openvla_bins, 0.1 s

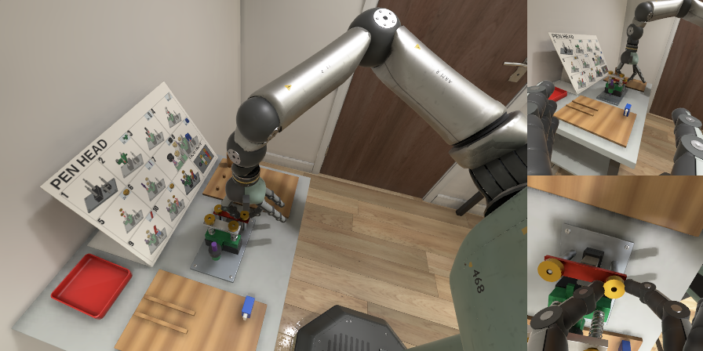R -49 100 651, -7 66 75, 100 0 10, 19, tips 0 -20 144, 23 98 133, 0 16 146, -23 98 134. L -77 378 216, -8 -70 71, 100 -6 5, 126, tips 0 76 145, 23 -74 147, 0 -74 147, -23 -74 147. Base. Camera 642, 7 -66 -74

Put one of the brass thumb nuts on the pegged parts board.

128 127 128 128 128 128 7 128 128 128 128 126 130 128 128 128 128 127 129 128 128 128 128 128 128 255 128 128 128 128 128 128 128 128 128 128 128 128 128 128 128
